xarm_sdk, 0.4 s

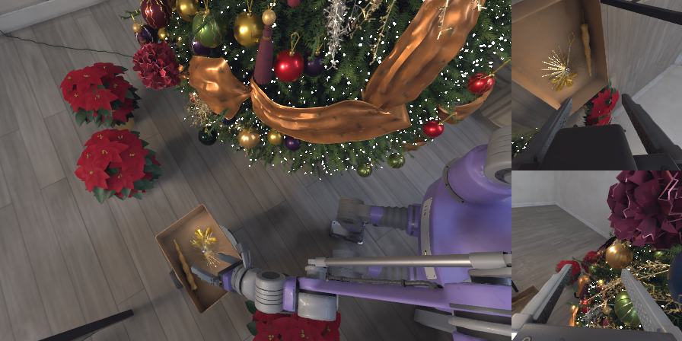R 392 -242 1286, 89 -13 -43, -8 -99 13, 80. L 605 211 577, 72 -11 -68, 62 56 55, 80. Camera 504 213 1356, 4 -38 -93, -97 -22 5
right.set_servo_cartesian([392.5, -241.7, 1285.6, 163.2, -63.4, 10.6])
right.set_gripper_position(850)
left.set_servo_cartesian([605.0, 211.4, 576.8, 141.0, 28.3, 111.3])
left.set_gripper_position(850)

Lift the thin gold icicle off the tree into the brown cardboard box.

finish()
